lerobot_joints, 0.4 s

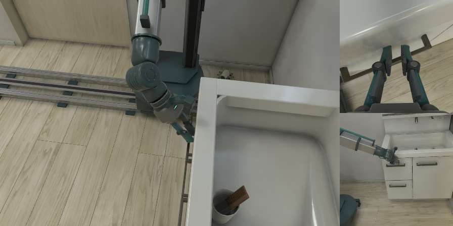R joints -3 63 111 104 48 -55 87, 703 174 224, 23 63 -74, 94 -34 0, 15. Torso joints 695. Camera 1162 169 925, -60 -8 -80, -14 99 1
{"j1.pos": -3.0, "j2.pos": 63.1, "j3.pos": 110.6, "j4.pos": 104.1, "j5.pos": 48.4, "j6.pos": -55.3, "j7.pos": 87.2, "grip.pos": 16, "t1.pos": 695.0}

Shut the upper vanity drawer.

{"j1.pos": 1.7, "j2.pos": 64.5, "j3.pos": 106.1, "j4.pos": 99.8, "j5.pos": 47.8, "j6.pos": -59.3, "j7.pos": 84.8, "grip.pos": 16, "t1.pos": 695.1}
